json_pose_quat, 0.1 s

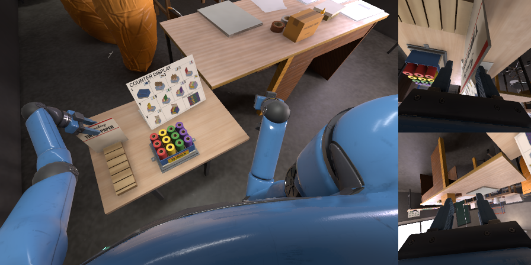R 475 -457 1190, 68 -42 -60, 52 85 0, 47. L 669 300 1065, 8 -50 -87, 99 17 0, 48. Base. Camera 94 -22 1755, 48 -17 -86, -34 -94 0
{"right": {"position": [0.475, -0.457, 1.190], "rotation": [0.432, 0.243, 0.860, -0.120], "gripper": 0.047}, "left": {"position": [0.669, 0.300, 1.065], "rotation": [0.197, 0.623, 0.738, -0.169], "gripper": 0.048}, "base": [0.000, 0.000, 0.000]}

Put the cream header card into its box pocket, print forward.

{"right": {"position": [0.475, -0.458, 1.189]}, "left": {"rotation": [0.196, 0.623, 0.738, -0.166], "gripper": 0.008}}
